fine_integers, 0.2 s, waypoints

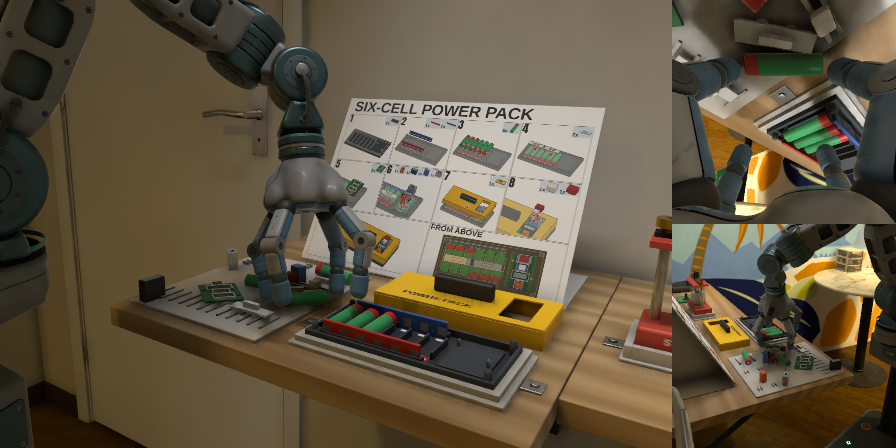R 407 -294 846, -27 -16 -95, -21 -95 22, 109, tips 0 -64 157, 63 0 157, 0 64 157, -64 0 157. Base. Camera -248 -485 1095, 94 23 -24, 24 -97 2
40723,-29367,84568,29006,-3550,-3717,10852,0,-6384,15740,6350,0,15718,0,6368,15715,-6353,0,15728,0,0,0

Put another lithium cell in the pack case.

40817,-29316,83560,29007,-3542,-3656,9842,0,-5884,15740,5550,0,15718,0,5568,15715,-5653,0,15728,0,-1,1
